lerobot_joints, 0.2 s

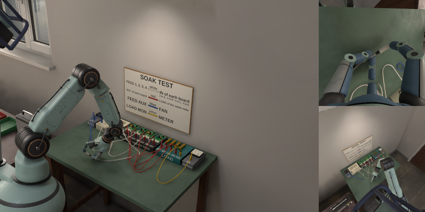R joints 15 35 118 39 49 -103, 330 13 27, -22 51 -83, 64 72 28, 33, tips 0 -8 147, 47 27 147, -8 6 147. Torso joints 262. Base. Camera -738 -1161 1131, 74 51 -45, 58 -81 3
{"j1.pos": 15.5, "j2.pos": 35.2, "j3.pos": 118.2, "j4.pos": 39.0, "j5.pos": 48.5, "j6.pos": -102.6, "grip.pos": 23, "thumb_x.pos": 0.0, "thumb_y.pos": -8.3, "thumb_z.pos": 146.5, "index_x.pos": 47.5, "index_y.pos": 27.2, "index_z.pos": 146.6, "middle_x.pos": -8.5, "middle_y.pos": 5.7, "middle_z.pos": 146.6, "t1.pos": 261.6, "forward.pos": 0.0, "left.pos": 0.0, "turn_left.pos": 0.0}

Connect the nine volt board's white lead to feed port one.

{"j1.pos": 18.6, "j2.pos": 40.3, "j3.pos": 113.1, "j4.pos": 40.1, "j5.pos": 58.2, "j6.pos": -105.9, "grip.pos": 13, "thumb_x.pos": 0.0, "thumb_y.pos": -6.4, "thumb_z.pos": 145.0, "index_x.pos": 47.6, "index_y.pos": 26.9, "index_z.pos": 146.7, "middle_x.pos": -5.8, "middle_y.pos": 2.7, "middle_z.pos": 145.0, "t1.pos": 261.6, "forward.pos": 0.1, "left.pos": 0.2, "turn_left.pos": 0.0}
